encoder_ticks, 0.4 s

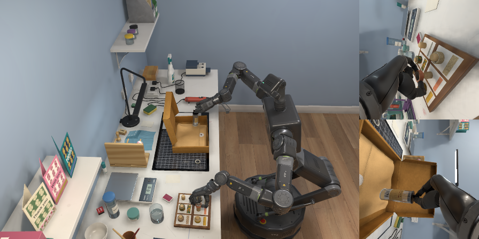R joints 121 55 -104 130 33 -59 25, 553 -170 207, 73 -34 -60, 53 83 17, 0, tips 16 40 124, 17 52 126, 6 45 64, -10 43 57, -22 42 52. L joints 39 74 -28 110 40 -64 7, 529 480 54, 15 53 -84, -96 26 0, 16, tips 17 -25 106, 17 -68 108, 7 -45 62, -10 -43 56, -22 -42 51. Torso joints 169. Base. Camera 494 1442 1436, 8 -78 -63, -100 -7 -5
3421,2676,862,3529,2418,1379,2335,0,16,40,124,17,52,126,6,45,64,-10,43,57,-22,42,52,2496,2894,1724,3300,2503,1316,2131,16,17,-25,106,17,-68,108,7,-45,62,-10,-43,56,-22,-42,51,169,0,0,2048

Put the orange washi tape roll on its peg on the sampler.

3422,2677,863,3529,2419,1378,2335,0,17,48,122,17,46,124,6,45,64,-10,43,57,-22,42,52,2487,2894,1698,3296,2479,1342,2154,1,16,-29,105,18,-60,105,7,-44,63,-10,-43,56,-21,-41,52,168,0,0,2048
